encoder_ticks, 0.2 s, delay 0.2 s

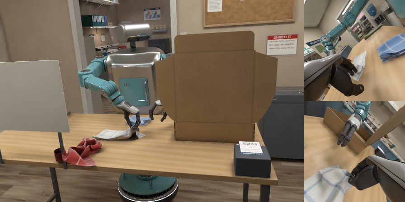R joints 93 -4 -91 53 108 -58 -43, 537 120 72, 0 -3 -100, -2 100 -3, 0, tips 17 42 122, 21 57 125, 4 56 124. L joints 74 83 -87 123 122 -26 -58, 410 219 73, 14 -32 -94, -38 86 -35, 40, tips 15 -19 124, 21 -74 125, 4 -74 125. Torso joints 255. Base. Camera 1676 559 536, -93 -27 -27, -26 96 -7
3102,2007,1015,2646,3272,1392,1564,0,17,42,122,21,57,125,4,56,124,2895,2987,1061,3450,3441,1747,1392,40,15,-19,124,21,-74,125,4,-74,125,255,0,0,2048

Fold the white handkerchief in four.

3097,1997,1015,2630,3269,1394,1556,0,16,47,121,20,51,123,4,54,124,2894,2987,1061,3450,3442,1748,1392,40,15,-19,124,21,-74,125,4,-75,125,255,0,0,2048
